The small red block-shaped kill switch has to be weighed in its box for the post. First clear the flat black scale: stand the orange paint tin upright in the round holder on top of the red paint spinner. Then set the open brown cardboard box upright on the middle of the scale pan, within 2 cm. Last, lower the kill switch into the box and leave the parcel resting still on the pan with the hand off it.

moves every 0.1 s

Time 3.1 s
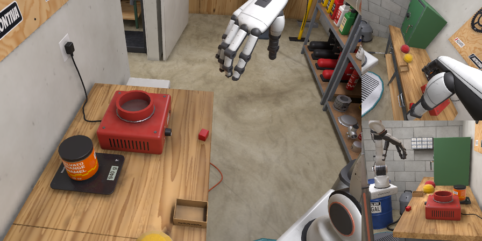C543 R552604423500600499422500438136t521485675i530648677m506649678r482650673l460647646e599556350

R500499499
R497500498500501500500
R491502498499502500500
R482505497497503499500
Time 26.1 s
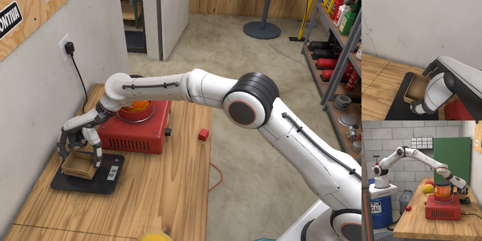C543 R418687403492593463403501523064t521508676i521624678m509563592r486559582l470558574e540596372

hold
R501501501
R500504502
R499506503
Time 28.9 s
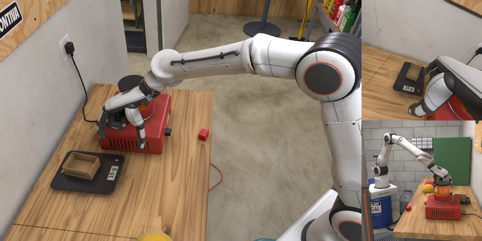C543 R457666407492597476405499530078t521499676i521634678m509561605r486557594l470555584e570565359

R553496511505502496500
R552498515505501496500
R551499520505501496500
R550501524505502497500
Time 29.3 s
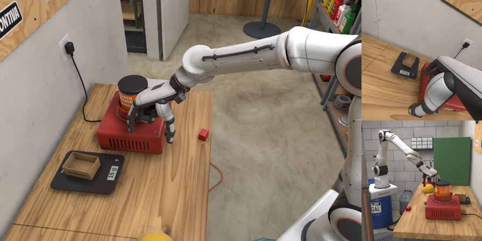C543 R480665415494599484406500533078t521499676i521634678m509562605r486557594l470555584e583559353

R546502527505502497500
R544504530505502496500
R543506533505502496500
R542507534505502497500
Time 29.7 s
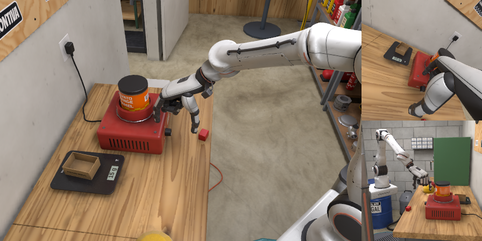C543 R500666428497600491407500536078t521499676i521634678m509562605r486557594l470555584e589558352

R541508534505502498500
R540513532505502497500
R538517529504502497500
R531521523503502498500
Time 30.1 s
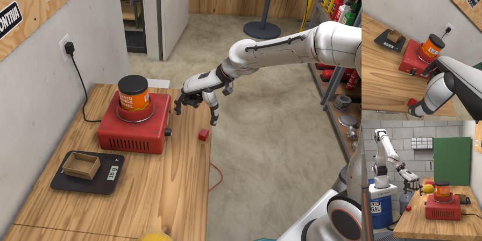C543 R517672443499600497408500539078t521499676i521634678m509562605r486557594l470555584e592558356

R522522515503501499500
R514520508
R508514504
R504507500
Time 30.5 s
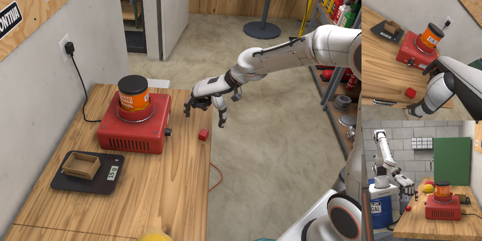C543 R524680448499600500408499540078t521499676i521634678m509562605r486557594l470555584e592560360

hold
hold
hold
hold
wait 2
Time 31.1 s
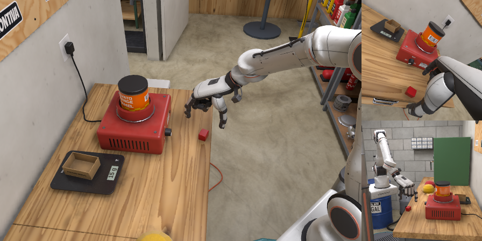C543 R524681448500600500408500540078t521499676i521634678m509562605r486557594l470555584e592560360

hold
R500499498
hold
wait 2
R500506499t500507500i500492500
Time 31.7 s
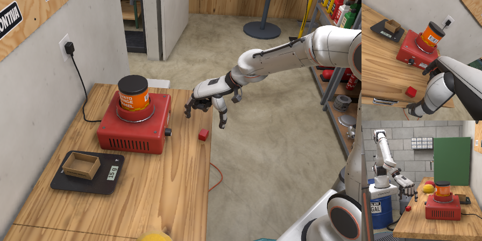C543 R524681448500600500408500540077t521499676i521634678m509562605r486557594l470555584e592560360

R499513499t500513500i500487500
R499520498t500514500i500486500
R499523498t500513500i500486500
R500524498500501500500t500512500i500487500
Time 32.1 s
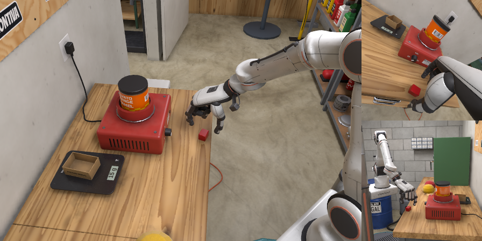C543 R524690448500600500408500540052t521515676i521615678m509562605r486557594l470555584e590562364

R500522498t500511500i500487500
R500518499t500510500i500488500
R500512499t500509500i500496500
R500505499t500508500i500496500
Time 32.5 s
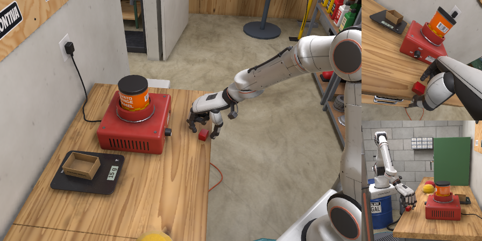C543 R524697448500600499409500540033t521528676i521604678m509561605r486557594l470555584e588564369

Rt500499500i500498500
Rt500502500i500493500m500500497r500501497l500501497
Rt500502500i500498500m500501500r500501500l500500501
Rt500504500i500498500m500501500r500500499l501500500
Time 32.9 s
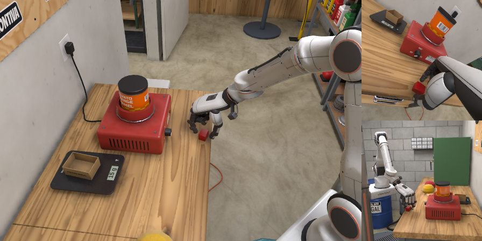C543 R524697448500600500409500541029t521531676i522600678m509562604r486558593l470556584e588564369

Rt500501500i500499500m500500502r500500502l500499502
Rt500504500i500496500
Rm500500501r500500501
Rt500504500i500496500
Rt500504500i499496500
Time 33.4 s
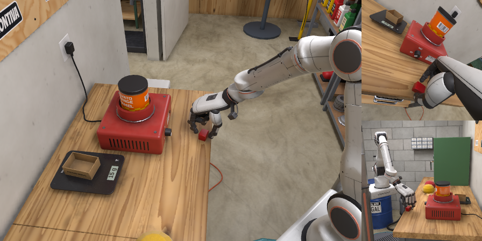C543 R524697448500600500409500541023t522535676i522597678m509562605r486557594l469555585e588564369

Rt500504500i499496500
Rt500504500i500496500
Rt500504500i500495500
Rt500504500i500495500
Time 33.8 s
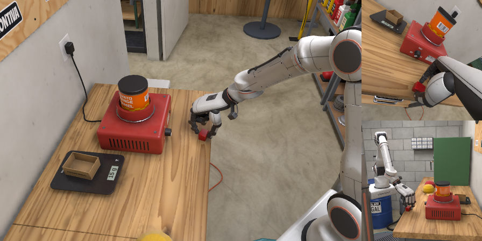C543 R524697448500600500409500541016t522539677i522592678m509562605r486557594l469555585e588564369

Rt500504500i500495500
Rt499500500i500498500
Rt500503499i501495499m500500499r500500499l501501499
Rt500508498i501491497m500500496r500500496l501501496
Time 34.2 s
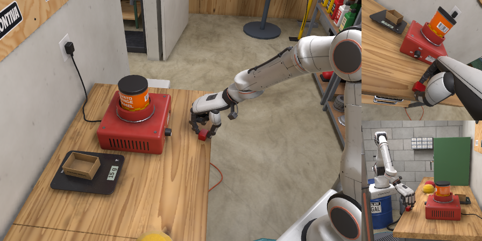C543 R524697448500600500409500541014t521541677i522589678m509562605r486557594l469555585e588564369

Rt501513497i501488496m500499495
R500498499i501489497m500500495r500500496l501501496
R500493499t501513497m500500495r500500496l501501496
R500486499m500500496r500500496
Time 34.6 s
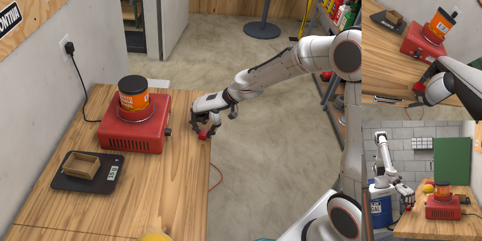C543 R524696448500600500409500541012t521542676i522588678m509562599r486557589l470557579e588564368

R500476498i502489497m500500496r500501496l500501497
R499468497m500500496r500501496l500501497
R492460493500498499500
R482458488500496499500m500500496r500501496l500501497
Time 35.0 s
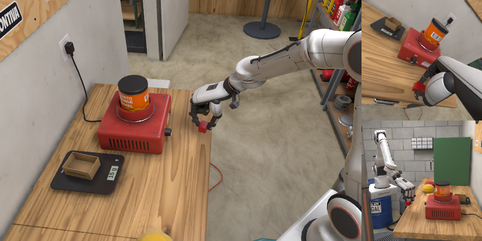C543 R523683447500600500408500540012t521542676i522588678m509562594r486558584l470558576e591560361

R471465480500494500500m500500496l500501497
R462474475500493500500
R457480472499492500500t502512497m500501497r499502498
R456482471499491500500
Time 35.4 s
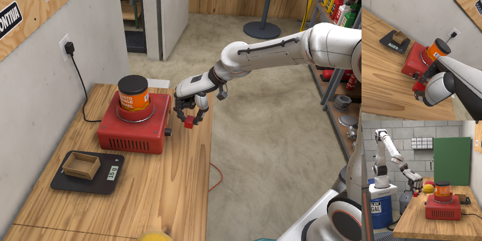C543 R507671437501600500405500530012t521542676i522588678m510562590r486559581l469559573e589559355

R456484472500492500500
R455485473500492501500
R453487473499491501500
R452490475499491501500
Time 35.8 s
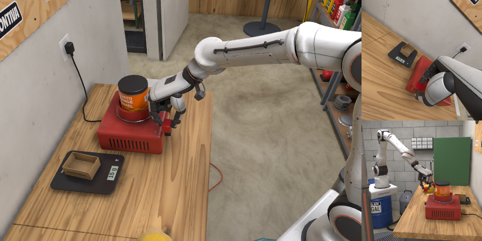C543 R487664425501600500402501517012t522542676i522588678m510563589r486560580l469559573e584559354

R451494478500491501500
R450497479500491502500
R449501481499491502500
R449503484499492501500
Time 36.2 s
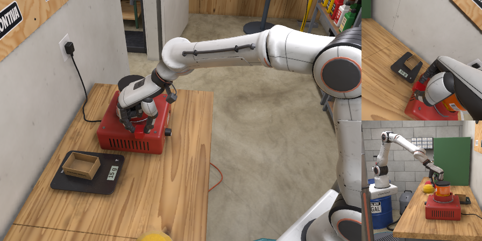C543 R465663416501600500400501504012t522542676i522588678m510563589r486560580l469559573e573564358

R449507486500492501500
R448509487500491502500
R448511488500491502500
R448512489500492502500
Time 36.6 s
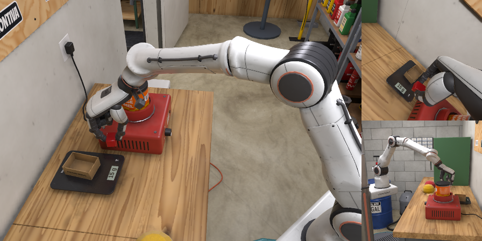C543 R442667410502600500400502490012t522542676i522588678m510563589r486560580l469559573e557575363

R451514489499493502500
R455517490499494502500
R464519491500496502500
R472520492500497502500
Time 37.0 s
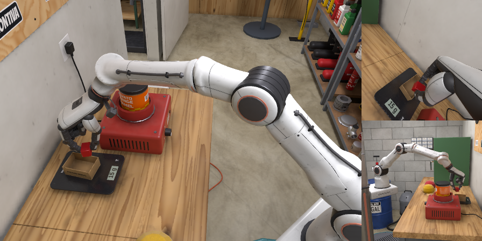C543 R422674406502600500402502481012t522542676i522588678m510563589r486560580l469559573e542590367

R482515494
R490511497
R497505499
R500502500
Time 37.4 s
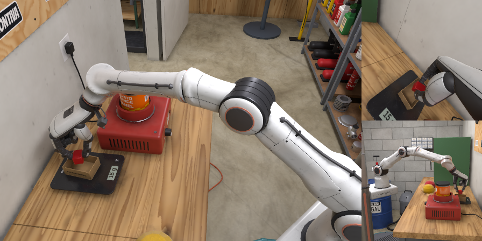C543 R416680404501600500402501480012t522542676i522588678m510563589r486560580l469559573e537596368

hold
hold
hold
hold
R502499500
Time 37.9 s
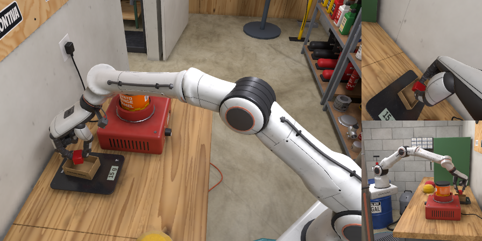C543 R416680404500600500402500480012t522542676i522588678m510563589r486560580l469559573e538596368

hold
R502498500
hold
hold
hold
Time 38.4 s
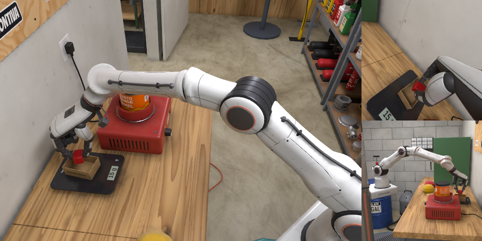C543 R417680404500600500402500480012t522542676i522588678m510563589r486560580l469559573e538596368

R501505500
R501511500
R501515500
R500515500
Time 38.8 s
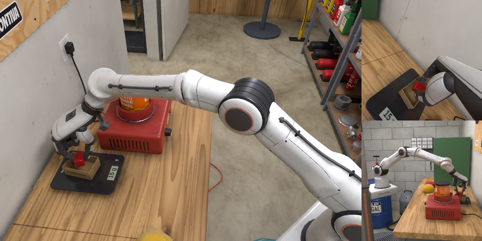C543 R417684404500600500402500480012t522542676i522588678m510563589r486560580l469559573e537597368

R500516499
R501516499
R501513499
R501508500
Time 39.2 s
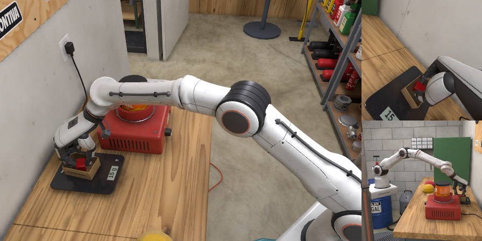C543 R416691404500600499402500480012t522542676i522588678m510563589r486560580l469559573e536599369

R501503500
R502500500
hold
hold
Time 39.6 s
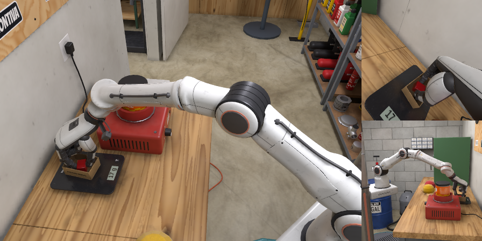C543 R417693404500600500402500480012t522542676i522588678m510563589r486560580l469559573e536600369

Rt502509498i501491498m500501500r500501499
Rt500503499i500497499m500501500
Rt500499500i500501500m500499500r500499500
Rt500499500i500501500m500499500r500499500
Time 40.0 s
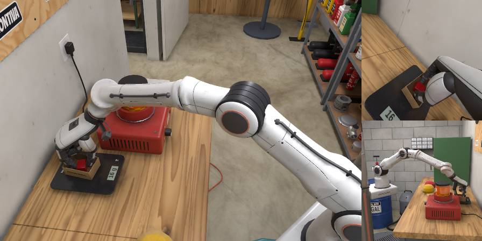C543 R417693404500600500402500480014t522541676i522589678m510564589r486560580l469559572e536600369

Rt500498500i500502500
Rt500498500i500502500
Rt500497500i500503500
Ri500504500m500500503r500499502l500499502
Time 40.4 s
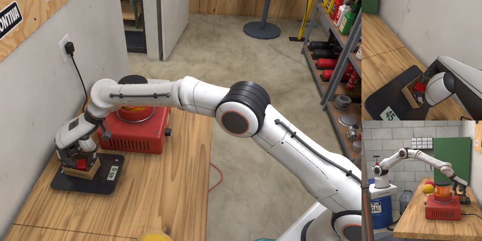C543 R417693404500600500402500480017t522539676i522592678m510563589r486560580l469559573e536600369

Rt500499500m500499508l501496504
Rm500497510r500498508l501498507
R501498499i499500500m499499509r500499506l501499505
R501493499t499500500m499501506l501500503
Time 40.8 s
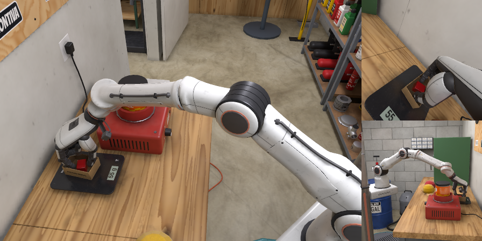C543 R417692404500600500402500480019t522538676i522595678m509560599r486558587l469556579e536600369

R501487499m499502505r500500503l500500502
R501480500m500500503r500500503l500500502
R501475500m500500503r500500503l500500502
R502468499m500500503r500500503l501500502
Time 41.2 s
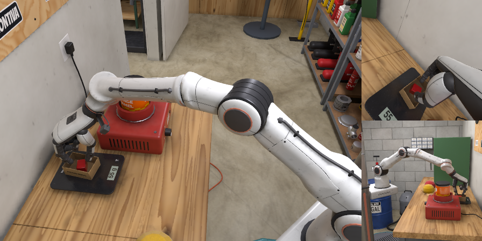C543 R417685404500600500402500480019t521538676i521596678m509561603r486558590l469556581e537597368

R505461498m500501502r500500503l501500502
R516456494l501500502
R528459489r500500502l500500502
R537465485
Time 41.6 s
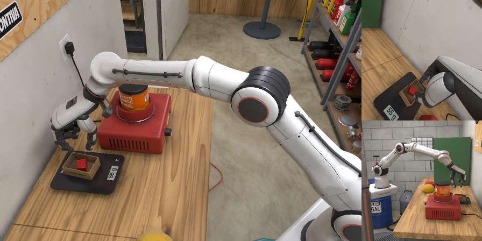C543 R423667402500600500402500480020t521538676i521595678m509562605r486558593l470556584e544586365

R541472484
R538478485500500499500
R531482488
R522488491
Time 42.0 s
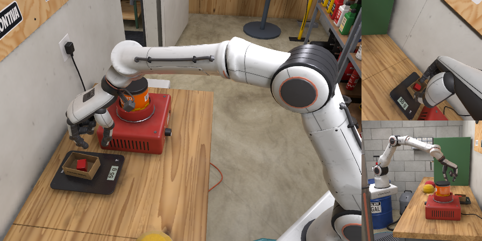C543 R438657396499600501402499480020t521538676i521595678m509562605r486558594l469556585e559571357

R515492494
R508496497
hold
R501500499
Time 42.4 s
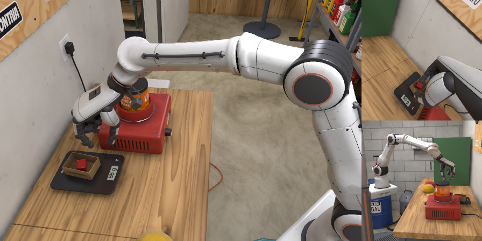C543 R442655394500600500402500480020t521538676i521595678m509562605r486558594l469556585e562569356

hold
hold
Ri501500500m499500500
hold
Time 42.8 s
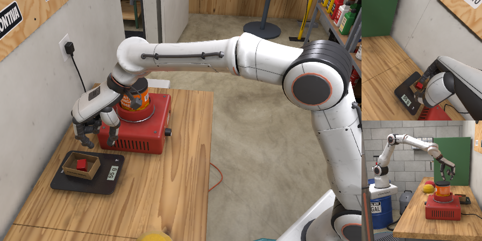C543 R442655394500600500402500480020t521538676i522595678m509562605r486558594l469556585e562569356

hold
hold
hold
hold
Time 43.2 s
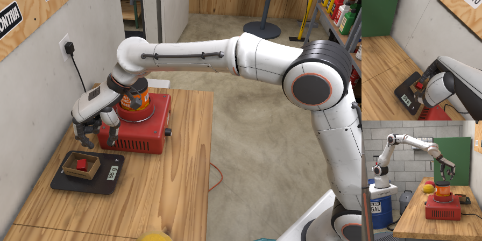C543 R442655394500600500402500480019t521538676i523595678m508562605r486558594l469556585e562569356

done
